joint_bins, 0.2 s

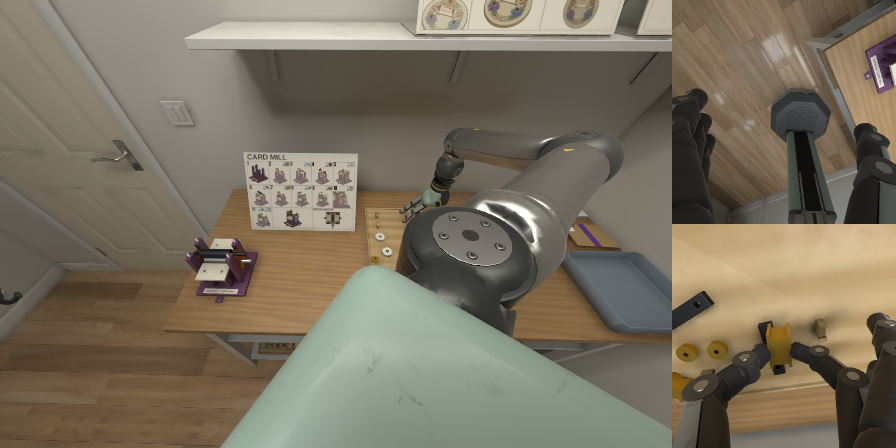R joints 85 112 -108 81 -67 6 29, 173 -747 78, 3 0 -100, 86 51 2, 15, tips 0 -21 144, 23 79 145, 0 12 146, -23 87 142. L joints 132 21 -130 83 -74 42 -126, 594 191 373, 0 0 -100, 0 -100 0, 126, tips 0 76 145, 23 -74 147, 0 -74 147, -23 -74 147. Torso joints 817. Base. Head -54 48. Camera 99 -67 702, 39 -54 -75, -81 -59 0

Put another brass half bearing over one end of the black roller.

132 127 133 159 122 116 156 1 128 128 128 128 128 128 128 128 128 128 128 128 129 128 128 128 128 128 128 255 128 128 128 128 128 128 128 128 128 128 128 128 127 128 128 128 128 128
